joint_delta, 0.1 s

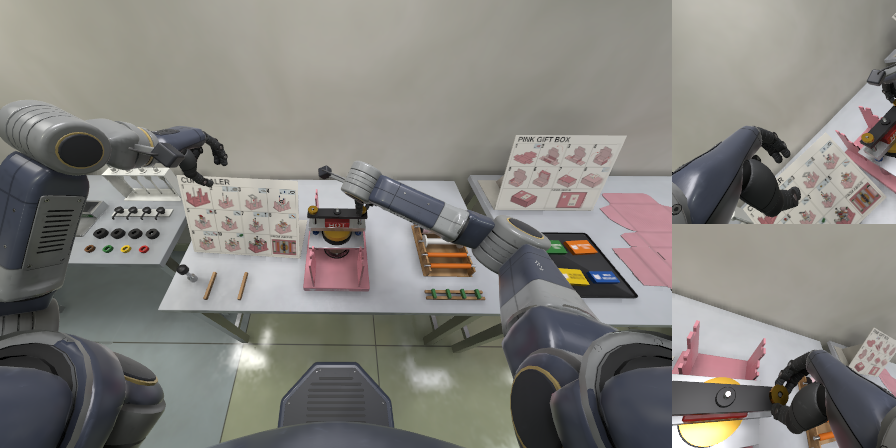R joints 20 67 -80 86 29 -94 87, 568 -79 995, 2 5 -100, 89 -46 -1, 19, tips 14 29 124, 25 64 126, 6 62 125, -10 41 57, -22 41 51. L joints 66 70 -52 112 66 -82 16, 503 270 1193, 25 -7 -97, -93 25 -26, 42, tips 16 -18 124, 24 -75 125, 6 -76 125, -10 -40 66, -21 -39 60. Torso joints 656. Base. Head 0 52. Camera 109 2 1510, 61 0 -79, 0 -100 0

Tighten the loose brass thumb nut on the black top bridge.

R398500552398476362674485t505534486i496481493m499485493r500502499l500501499 L499500500500500500501501t500500500i500500500m500500500r500500500l500500500 B500500500 E499500
